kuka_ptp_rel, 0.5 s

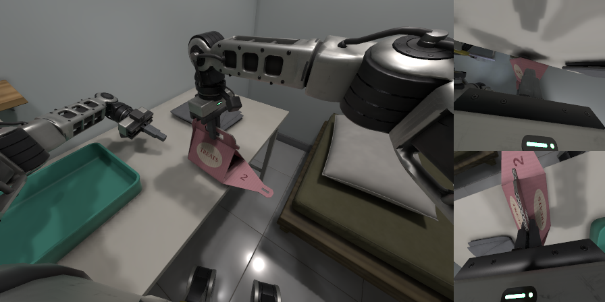R joints 100 -13 -97 56 -77 88 6, 458 122 139, 0 0 -100, -88 47 0, 3. L joints 62 52 -66 47 137 -98 73, 482 322 72, -11 -88 -46, 99 -12 0, 0. Torso joints 336. Base. Head 11 46. Camera 119 16 430, 68 14 -72, 20 -98 0

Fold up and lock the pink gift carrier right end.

R: PTP_REL {A1 2.73, A2 1.12, A3 -2.56, A4 1.81, A5 3.76, A6 -1.40, A7 41.17}
R: GRIP(0.7)
L: PTP_REL {A1 4.13, A2 -1.84, A3 -3.87, A4 -9.16, A5 -13.04, A6 0.28, A7 -6.49}
